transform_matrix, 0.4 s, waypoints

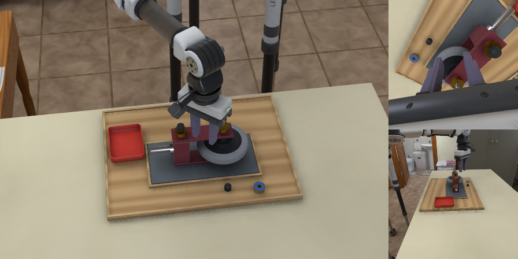R 784 80 156, 1 0 -100, -35 -94 0, 34. Base. Camera 1763 281 1227, -67 -15 -73, -21 98 -1
matrix: 0.936 -0.352 0.011 0.784 -0.352 -0.936 -0.001 0.080 0.011 -0.003 -1.000 0.156; gripper: 0.034
base: 0.000 0.000 0.000

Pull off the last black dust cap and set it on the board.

matrix: 0.684 -0.730 0.003 0.754 -0.730 -0.684 -0.004 0.018 0.004 0.000 -1.000 0.169
base: -0.001 0.000 0.000
